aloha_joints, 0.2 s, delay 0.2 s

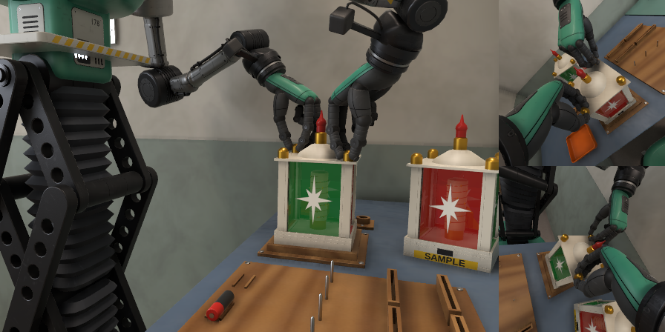R joints 60 -2 -59 32 85 -89 -106, 477 25 973, 0 1 -100, -67 74 1, 8, tips 16 35 124, 24 58 125, 5 58 125, -10 43 56, -22 42 51. L joints -11 21 -20 126 3 -71 21, 372 131 974, 1 -1 -100, -99 16 -1, 9, tips 15 -34 124, 24 -57 126, 5 -59 125, -10 -43 56, -22 -41 51. Torso joints 451. Base. Camera 523 -604 1028, -31 94 -13, 95 31 0
[-0.192, 0.362, -0.354, 2.193, 0.053, -1.245, 0.358, 0.09, 0.015, -0.034, 0.124, 0.024, -0.057, 0.126, 0.005, -0.059, 0.125, -0.010, -0.043, 0.056, -0.022, -0.041, 0.051, 1.050, -0.040, -1.033, 0.563, 1.478, -1.553, -1.853, 0.09, 0.016, 0.035, 0.124, 0.024, 0.058, 0.125, 0.005, 0.058, 0.125, -0.010, 0.043, 0.056, -0.022, 0.042, 0.051, 0.451, 0.000, 0.000, 0.000]

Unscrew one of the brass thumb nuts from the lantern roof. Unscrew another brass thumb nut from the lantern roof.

[-0.165, 0.405, -0.349, 2.180, 0.160, -1.236, 0.282, 0.11, 0.016, -0.034, 0.124, 0.024, -0.058, 0.125, 0.005, -0.060, 0.125, -0.010, -0.042, 0.056, -0.021, -0.041, 0.051, 1.026, 0.040, -1.085, 0.696, 1.541, -1.482, -1.739, 0.11, 0.016, 0.034, 0.124, 0.024, 0.060, 0.125, 0.005, 0.059, 0.125, -0.011, 0.043, 0.055, -0.021, 0.041, 0.051, 0.452, 0.000, 0.000, 0.000]
